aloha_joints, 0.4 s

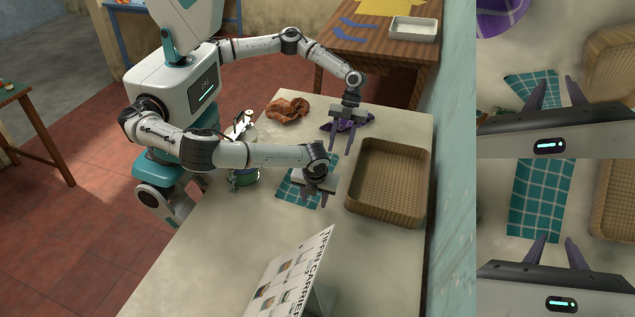R joints 105 25 -122 73 -54 60 -54, 562 -115 34, 1 29 -96, 100 -3 0, 50. L joints 96 32 -113 60 134 -67 101, 589 154 37, -3 -49 -87, 100 -8 1, 50. Torso joints 285. Base. Camera 661 -837 855, -33 67 -66, 92 39 -6
[1.678, 0.550, -1.970, 1.042, 2.343, -1.168, 1.764, 0.39, 1.839, 0.443, -2.136, 1.279, -0.941, 1.048, -0.950, 0.39, 0.285, 0.000, 0.000, 0.000]

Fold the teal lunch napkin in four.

[1.730, 0.511, -1.942, 1.007, 2.291, -1.296, 1.606, 0.37, 1.878, 0.525, -2.094, 1.329, -0.910, 1.068, -0.965, 0.39, 0.285, 0.000, 0.000, 0.000]
